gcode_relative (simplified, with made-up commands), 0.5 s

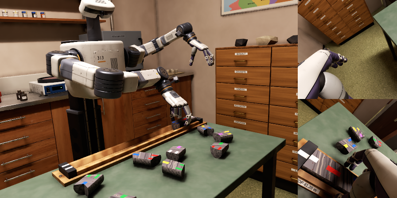R 482 75 45, 0 0 -100, 99 -14 0, 63, tips 15 8 124, 24 85 126, 6 86 126, -10 40 63, -22 40 56. L 400 440 266, 0 0 -100, -100 0 0, 96, tips 15 12 123, 21 -106 124, 4 -106 125, -13 -107 122, -28 -104 102. Base. Camera 1024 -783 366, -62 75 -21, 78 63 -6

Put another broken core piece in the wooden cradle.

T1 G91 G1 X20.8 Y0.1 Z48.3 A-0.1 B-0.4 C10.4 S61.7
T1 M100 (ring) 0.1 0.1 1.1
T1 M100 (little) -0.5 -0.1 1.5
